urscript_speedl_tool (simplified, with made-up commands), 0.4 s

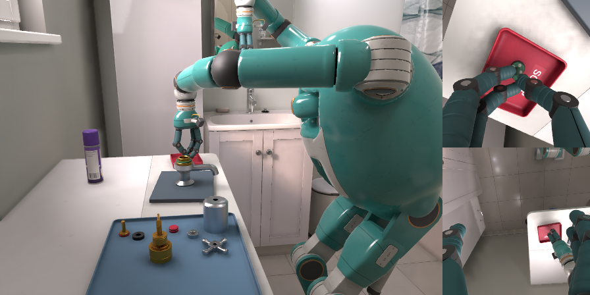R 82 45 1286, 0 100 0, 9 0 -100, 126, tips 0 -75 146, 12 74 147, -12 74 147. L -113 336 1104, 0 100 0, -78 0 -62, 0, tips 0 8 145, 12 -9 146, -12 0 144. Base. Camera 374, 0 28 96, 100 0 0

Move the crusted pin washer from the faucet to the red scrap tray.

right: speedl(in_tool([0.000, 0.000, 0.000, 0.00, 0.00, 0.00]), a=5)
right: rq_move(0)
right: set_thumb([0.000, 0.000, 0.000])
right: set_index([0.000, 0.000, 0.000])
right: set_middle([0.000, 0.000, 0.000])
left: speedl(in_tool([0.000, 0.001, -0.005, 0.00, 0.00, 0.00]), a=5)
left: rq_move(247)
left: set_thumb([0.000, 0.021, 0.002])
left: set_index([0.000, -0.023, 0.002])
left: set_middle([0.000, -0.015, 0.001])
set_base([0.000, 0.000, 0.000])
